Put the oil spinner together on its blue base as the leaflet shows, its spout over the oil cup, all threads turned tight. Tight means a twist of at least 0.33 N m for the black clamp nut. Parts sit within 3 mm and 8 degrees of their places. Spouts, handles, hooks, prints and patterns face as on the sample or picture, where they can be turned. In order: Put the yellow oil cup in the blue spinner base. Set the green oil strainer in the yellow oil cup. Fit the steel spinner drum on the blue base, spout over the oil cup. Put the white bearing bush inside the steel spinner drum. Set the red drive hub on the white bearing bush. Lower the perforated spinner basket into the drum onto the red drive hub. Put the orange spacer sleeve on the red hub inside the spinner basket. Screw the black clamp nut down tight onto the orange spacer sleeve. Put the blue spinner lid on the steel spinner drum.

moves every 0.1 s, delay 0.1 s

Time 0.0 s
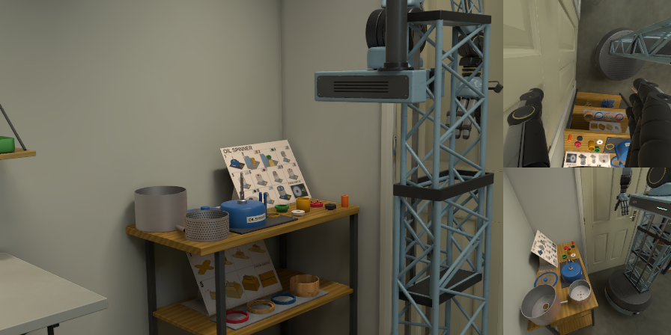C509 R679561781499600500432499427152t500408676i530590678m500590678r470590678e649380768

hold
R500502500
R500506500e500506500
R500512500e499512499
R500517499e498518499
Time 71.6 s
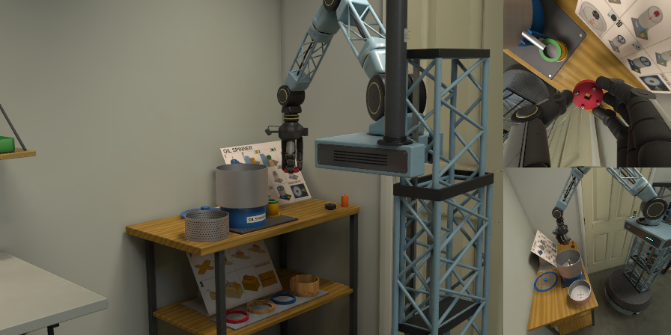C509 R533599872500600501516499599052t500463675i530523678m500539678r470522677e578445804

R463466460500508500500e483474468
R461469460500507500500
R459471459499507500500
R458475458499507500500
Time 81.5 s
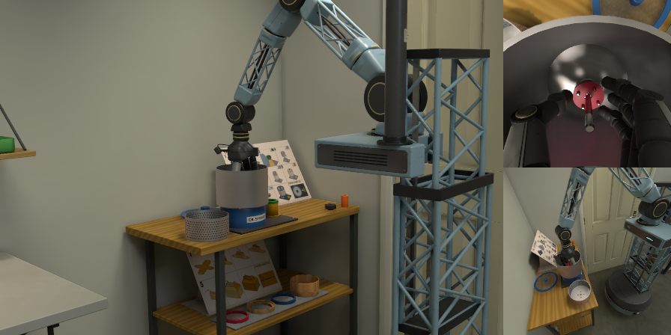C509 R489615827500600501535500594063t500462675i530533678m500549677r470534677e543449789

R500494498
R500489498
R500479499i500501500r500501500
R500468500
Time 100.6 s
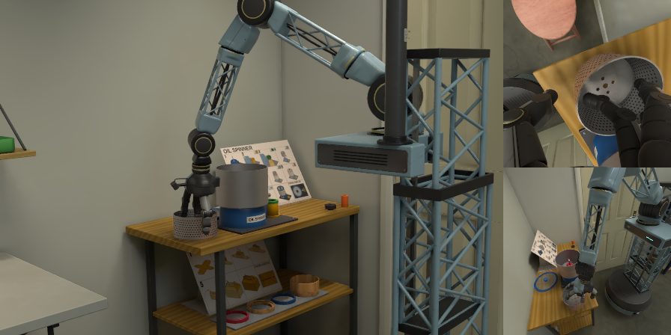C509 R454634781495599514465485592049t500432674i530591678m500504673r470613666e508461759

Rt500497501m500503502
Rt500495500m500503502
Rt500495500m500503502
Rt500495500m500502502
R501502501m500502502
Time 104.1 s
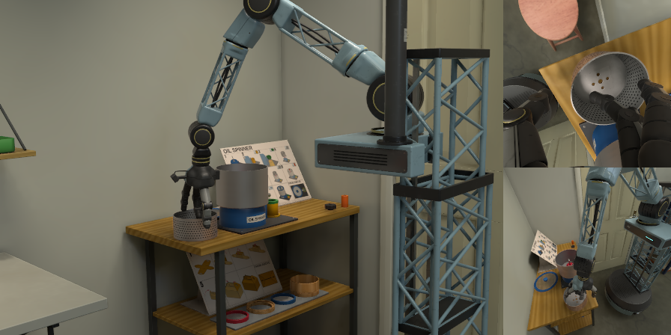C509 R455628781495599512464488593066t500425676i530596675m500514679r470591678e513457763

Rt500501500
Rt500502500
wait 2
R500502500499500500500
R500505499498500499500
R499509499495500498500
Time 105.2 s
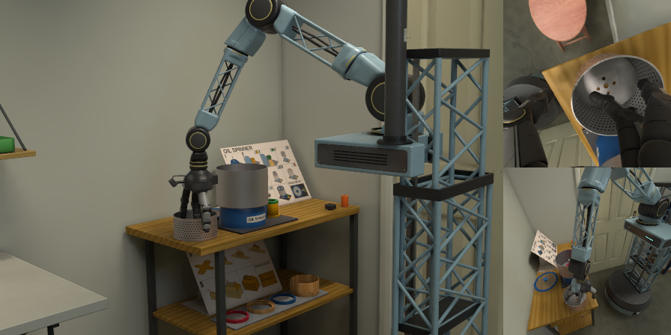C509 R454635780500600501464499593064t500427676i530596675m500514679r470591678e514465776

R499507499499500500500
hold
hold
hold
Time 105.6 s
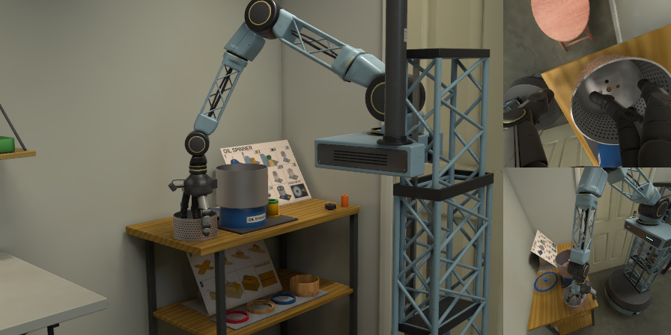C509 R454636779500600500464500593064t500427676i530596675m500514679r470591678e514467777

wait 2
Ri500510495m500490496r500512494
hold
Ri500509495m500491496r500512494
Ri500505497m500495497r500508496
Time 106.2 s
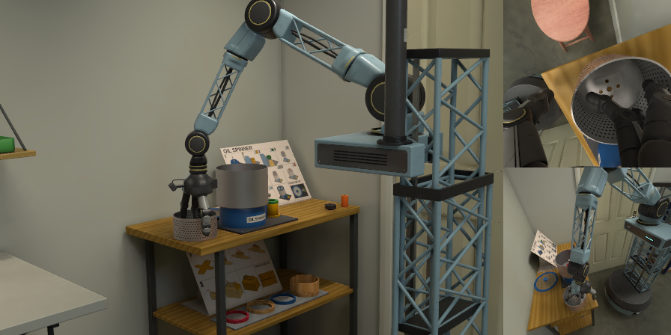C509 R454636779500600500464500593055t500427676i530605671m500505675r470602673e514467777

Rm500497497
Rt500499500r500503498
hold
Ri500499500
Rt500499500i500499500
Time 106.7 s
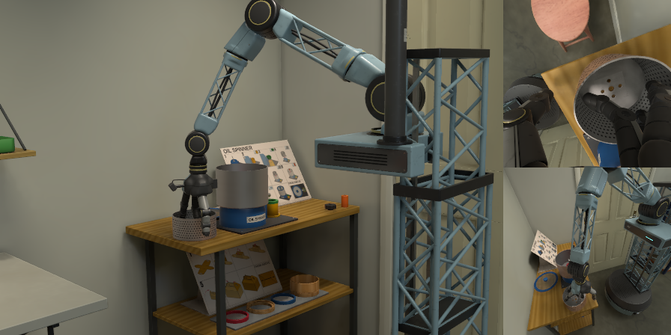C509 R454636779500600500464500593053t500426676i530606670m500502672r470606670e514467777

Ri500500501
Ri500501500
hold
Ri500500499
Ri500500499m500493495
Rm500490494
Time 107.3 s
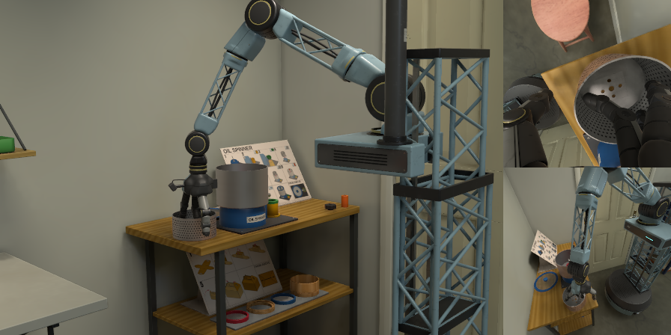C509 R454636779500600500464500593054t500425676i530607670m500502672r470606670e514467777

Rm500490494
Rm500490494
Rm500491493
Rm500491493
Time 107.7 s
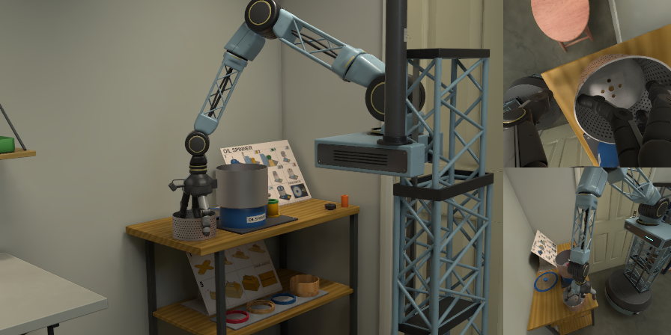C509 R454636779500600500464500593043t500425676i530607670m500492666r470606670e514467777

Ri500499501m500491493r500500501
Ri500496503m500491493r500499501
Ri500496503m500491493
Rr500505497
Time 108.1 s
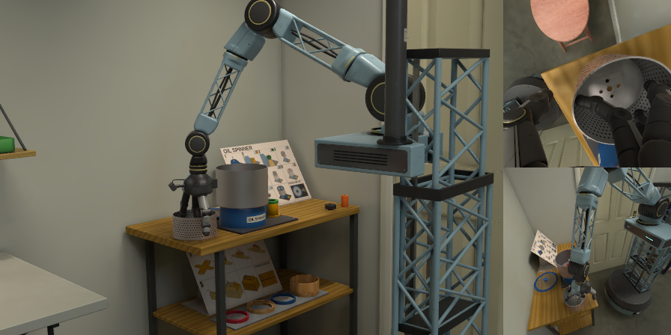C509 R454636779500600500464499593040t500425676i530603672m500488663r470603673e514466776

Ri500502499r500509494
hold
hold
Rt500501500i500507496r500506497
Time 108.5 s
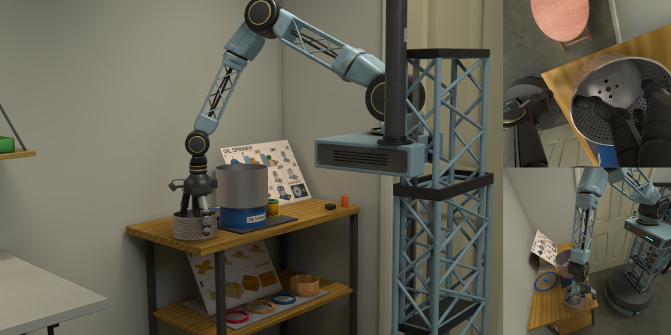C509 R454636779500600500464500593038t500426676i530602673m500487662r470602672e514466776

R500500500i500511493r500506497
Rr500507496
Ri500511493r500510494
Ri500511493r500511493
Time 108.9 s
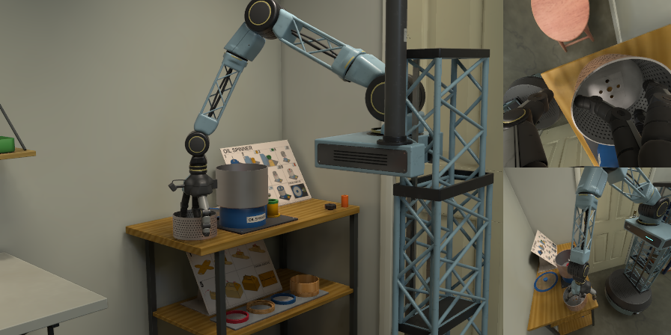C509 R454637779500600500464500593039t500427676i530604672m500489663r470604672e514467777

Ri500511493r500511493
Ri500511493
hold
hold
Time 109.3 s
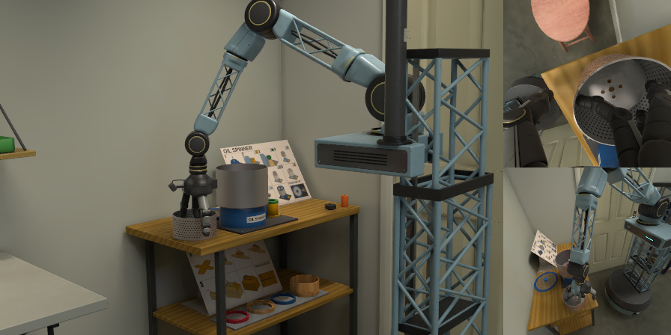C509 R454637779500600500464500593042t500426676i530607670m500492664r470607670e514467777

hold
R500496500e503498502
R500492500
R501485501
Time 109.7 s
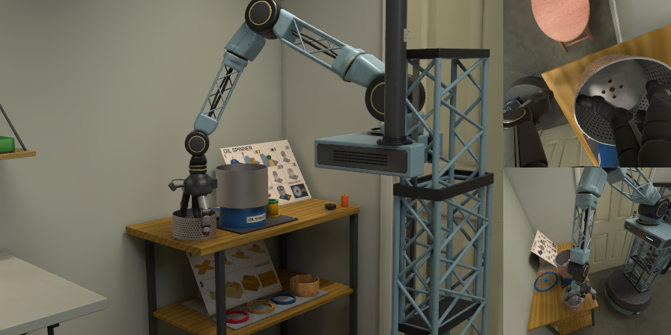C509 R454635779500600500464500593042t500426676i530608670m500492665r470608670e515466777

R501479501
R501471500
R500463500
R500455499
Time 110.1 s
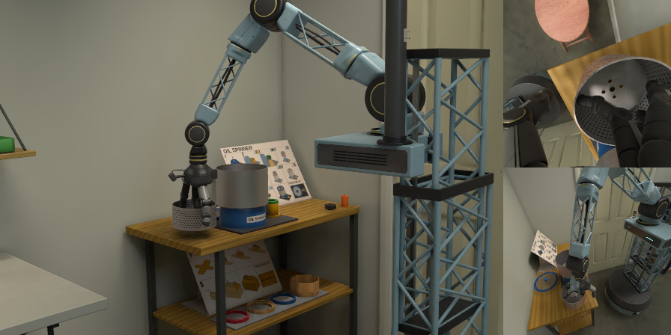C509 R454624779500600500464500593042t500427676i530608670m500492665r470608670e520458776

R501449500e526469496
R502443501e530467496
R502439502e532467494
R503438503500499499500e533467492
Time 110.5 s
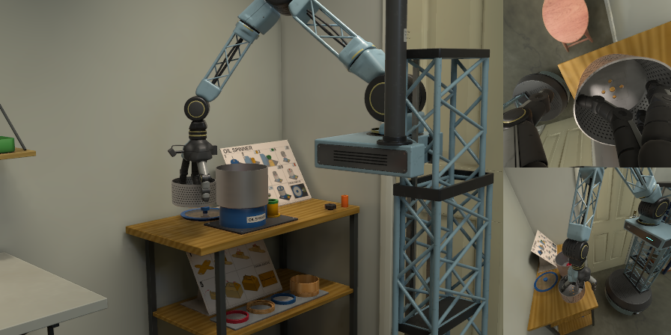C509 R454601780499600500464500593042t500427676i530608670m500492665r470608670e532444774

R506440505e533470491
R513444512e535471493
R521450518e537473495
R531461527e538477499
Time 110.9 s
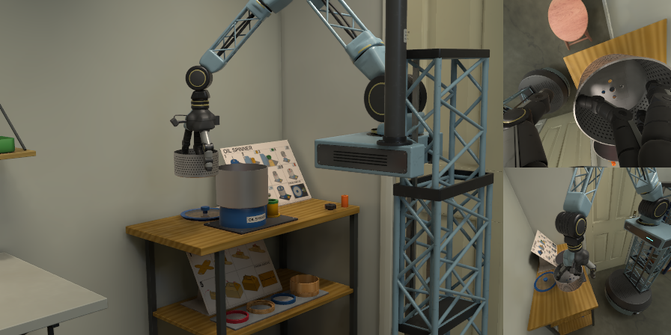C509 R459578784500600500463500593042t500427676i530608670m500492665r470608670e546432770

R538473534e537481502
R543482539e536485504
R546488541e534488505
R547495541e531492507
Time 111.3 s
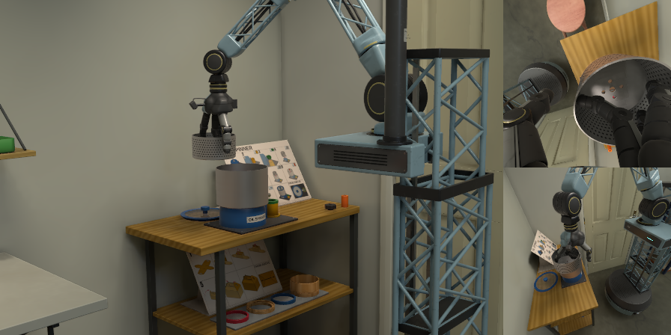C509 R479569801500600500463500593042t500427676i530608670m500492665r470608670e562425771

R545502540e525496509
R538514535e516502513
R530522528e508506516
R518524517e500509515
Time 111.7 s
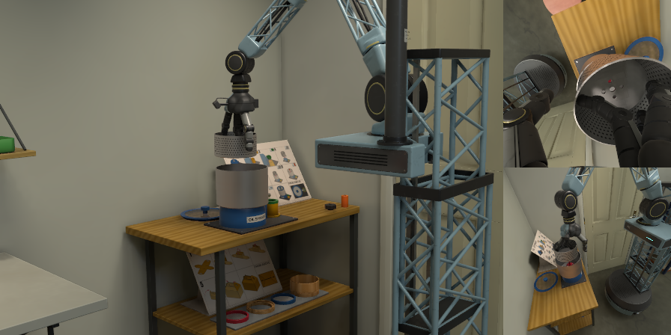C509 R492574813500600499463501593042t500427676i530608670m500492665r470608670e570425776

R507521507e495508511
R501513501
R500506500
R501502500
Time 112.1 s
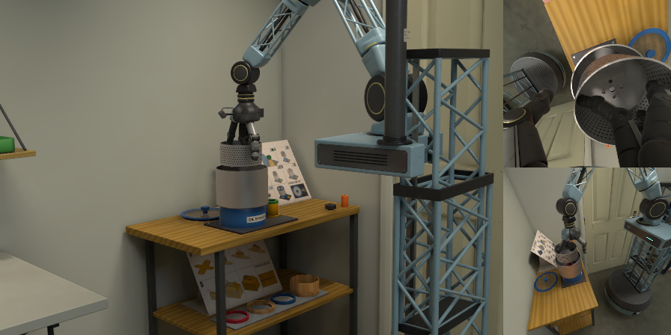C509 R494580815500600499463501593042t500427676i530608670m500492665r470608670e568428780

R501501500501500500500
hold
hold
hold
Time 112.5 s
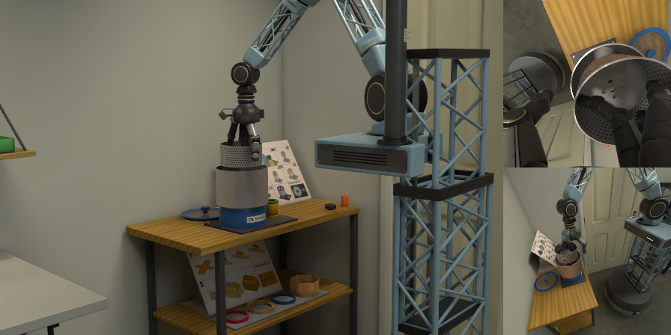C509 R495581815500600500463500593042t500427676i530608670m500492665r470608670e568428780

R500501500
R500504499
R500507499
R500509499500500500500
R500510500
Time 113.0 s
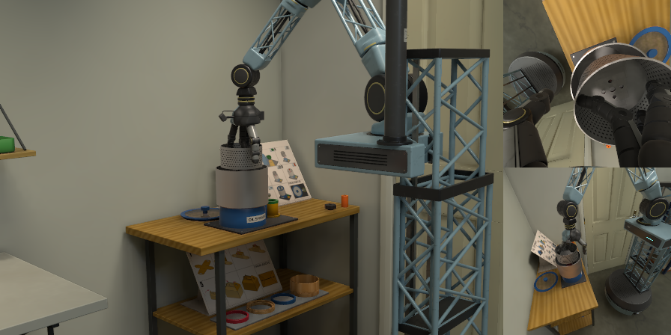C509 R495584815501600500463500593042t500427676i530608670m500492665r470608670e567429781

R500510500
R500507500
R500504500500500500500
hold
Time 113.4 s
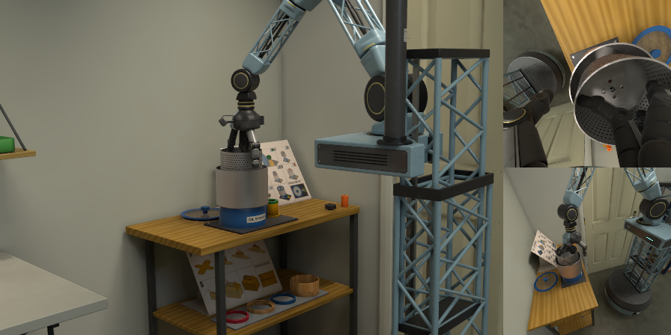C509 R494587815501600500463501593042t500427676i530608670m500492665r470608670e565431782

hold
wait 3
R501500500
R501502500
R501503500
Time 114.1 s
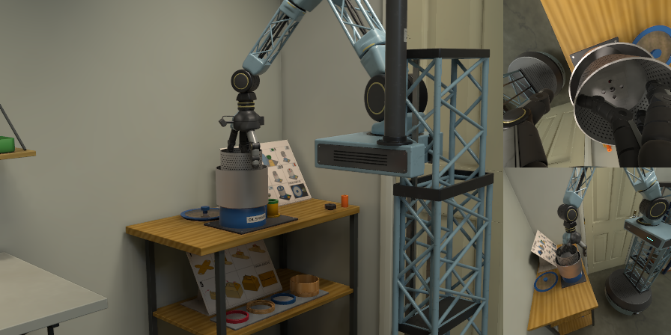C509 R495587815501600500463501593042t500427676i530608670m500492665r470608670e565431782

R500503500500499500500
R500502500
R500502500500500500500
R500502500
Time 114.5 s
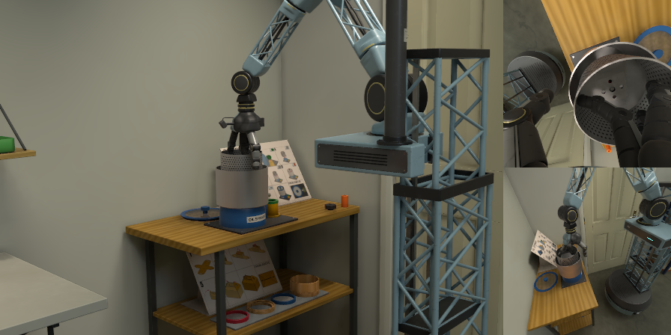C509 R495588815501600499463501593042t500427676i530608670m500492665r470608670e565431783

R500502500
R500503500
R500504500
R500505500
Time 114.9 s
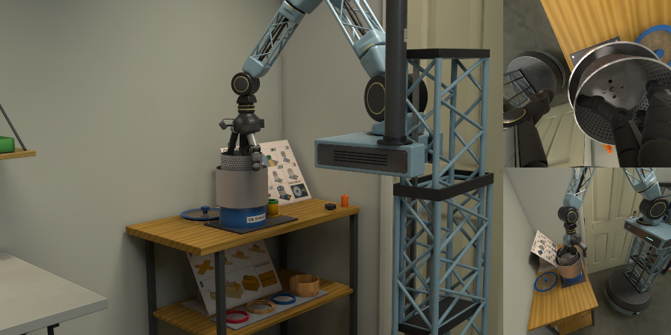C509 R495590815501600499463501593042t500427676i530608670m500492665r470608670e564432784

R500506500
R501506499
R500505500
R500505500
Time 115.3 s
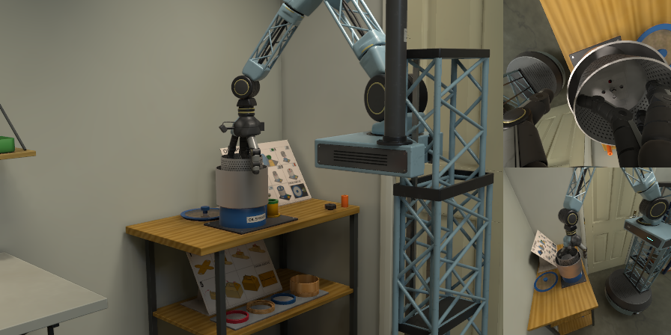C509 R495592815501600499463501593042t500427676i530608670m500492665r470608670e563433785

R500505500
R500505500
R500505500
R500506500
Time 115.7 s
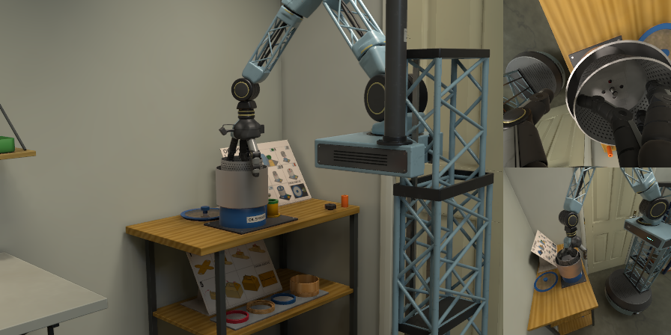C509 R495595815501600499463501593042t500427676i530608670m500492665r470608670e561435786

R500506500
R500505500
R501505500
R501505500
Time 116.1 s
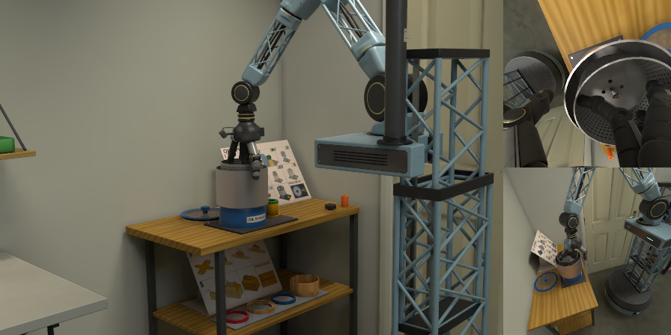C509 R495597815501600499463501593042t500427676i530608670m500492665r470608670e560436787

R500505500
R500505500
R500506500
R500505500
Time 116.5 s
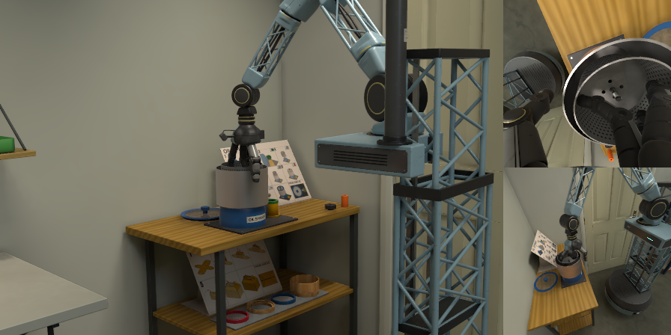C509 R495600815501600499463501593042t500427676i530608670m500492665r470608670e559437788

R500504500
R500503500
R500502500
R500502500
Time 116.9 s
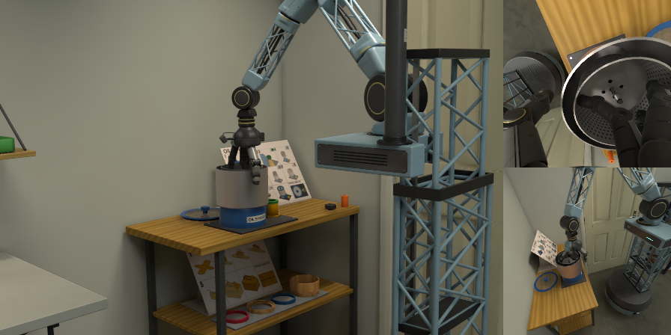C509 R495602815501600499463501593042t500427676i530608670m500492665r470608670e558438788

R500502500e501502503
R500502500
R500502500
R500502500
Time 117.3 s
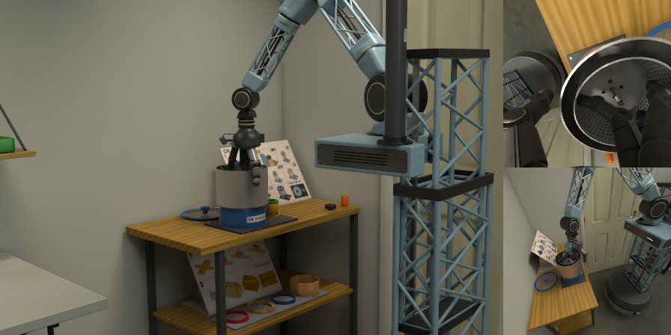C509 R495603815501600499463501593042t500427676i530608670m500492665r470608670e558439789

R500503500
R500503500
R500503500
R500502500
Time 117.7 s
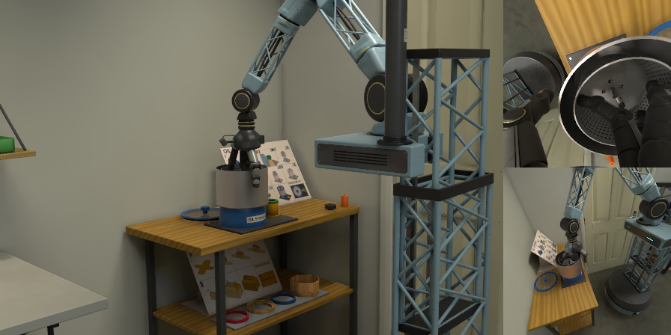C509 R495604815501600499463501593042t500427676i530608670m500492665r470608670e557440790

R500502500
R500502500
R500502499
R501503499
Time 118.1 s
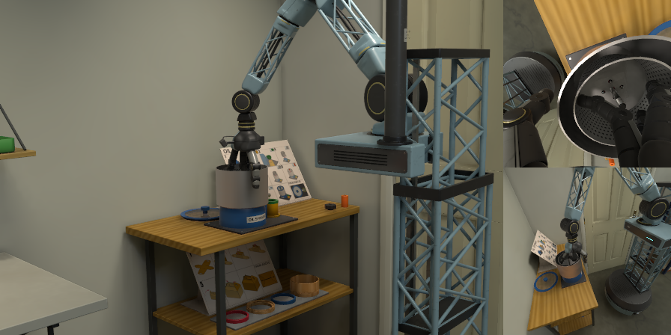C509 R495605815501600499463501593042t500427676i530608670m500492665r470608670e557440790

hold
R500499500
hold
hold
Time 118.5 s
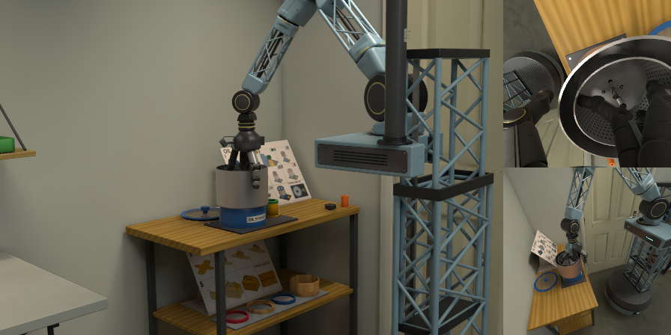C509 R495605815501600500463501593042t500427676i530608670m500492665r470608670e557440790

hold
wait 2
Rt500498500i500491505m500506505r500489506
Ri500490505m500509505
Rm500510506
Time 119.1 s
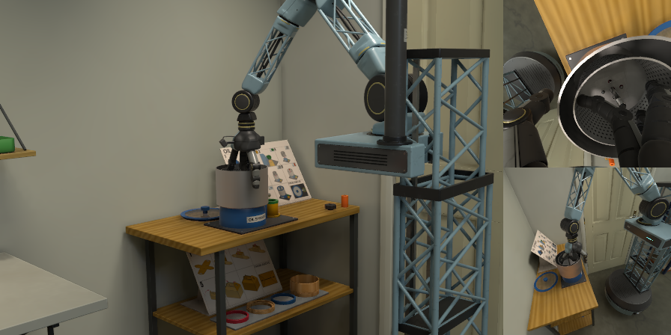C509 R495605815501600499463501593046t500426676i530603673m500495667r470602673e557440790

Ri500495503m500508505
Rm500503503r500498501
Rm500501502
hold
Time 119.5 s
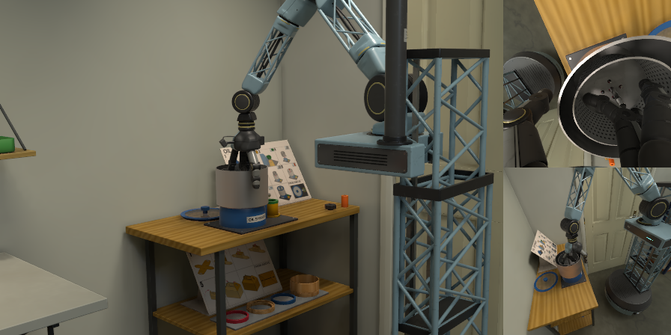C509 R495605815501600499463501593054t500425676i530598676m500502672r470597676e557440790

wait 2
R501495500
R501488500
R500477500
R500468500
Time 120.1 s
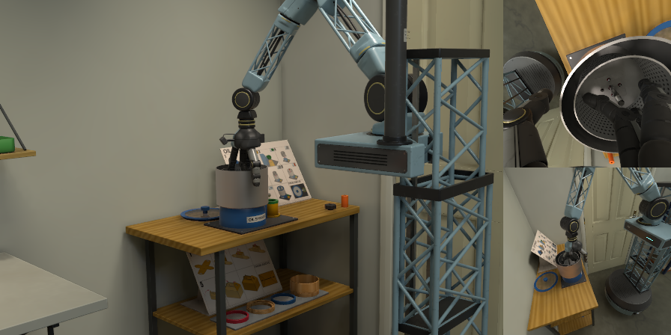C509 R495600815501600500463501593054t500425676i530598676m500502672r470597676e559437788

R500468500
R500473500
R500484500
R500492500
